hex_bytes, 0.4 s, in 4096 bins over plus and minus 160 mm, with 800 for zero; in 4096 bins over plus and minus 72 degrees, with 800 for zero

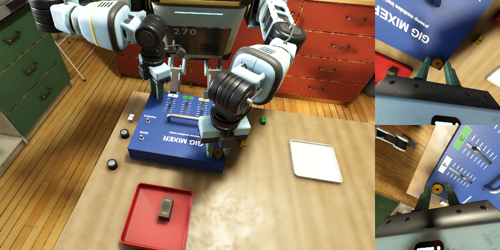R -92 511 582, -2 100 1, 56 2 -82, 35. L 91 509 347, -1 100 1, 99 0 13, 35. Base. Camera 1420, 2 76 65, 100 -2 0

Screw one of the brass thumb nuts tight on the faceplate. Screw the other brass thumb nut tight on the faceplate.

8008008008038012B6AE28008008007FB8002AFAE2800800800
